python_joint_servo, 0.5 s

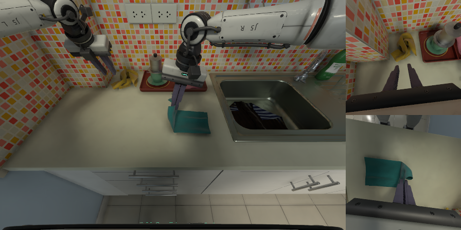R joints 110 16 -108 83 -65 71 65, 496 -6 90, 2 19 -98, 8 98 19, 2. L joints 109 40 -105 74 -90 71 38, 663 287 139, 43 2 -90, 5 -100 0, 30. Torso joints 361. Base. Head 0 49. Camera 148 0 428, 66 0 -75, 0 -100 0
right.servo_j([1.921, 0.283, -1.884, 1.449, -1.127, 1.237, 1.143])
right.gripper.move(0.002)
left.servo_j([1.901, 0.695, -1.839, 1.288, -1.578, 1.234, 0.657])
left.gripper.move(0.030)
torso.move(0.361)
base.move(0.000, 0.000, 0.000)
head.move(0.001, 0.849)

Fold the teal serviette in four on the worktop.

right.servo_j([1.865, 0.589, -1.852, 1.643, -1.134, 1.109, 1.024])
right.gripper.move(0.003)
